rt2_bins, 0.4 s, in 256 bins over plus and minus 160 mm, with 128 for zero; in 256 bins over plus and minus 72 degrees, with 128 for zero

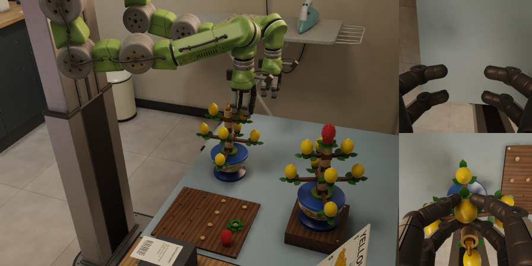R 519 1 244, 0 0 -100, -1 -100 0, 10, tips 19 -12 147, 18 13 147, -18 10 146, -18 -11 146. L 532 287 170, 0 0 -100, 8 -100 0, 42, tips 18 29 131, 18 -29 131, -18 -29 131, -18 29 131. Base. Camera 887 -1132 899, -36 77 -52, 92 39 -5

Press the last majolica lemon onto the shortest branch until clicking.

0 128 128 128 128 128 128 223 128 125 128 128 133 128 128 131 128 128 124 128 128 128 128 128 128 128 171 128 128 128 128 128 128 128 128 128 128 128 128 128 128 128
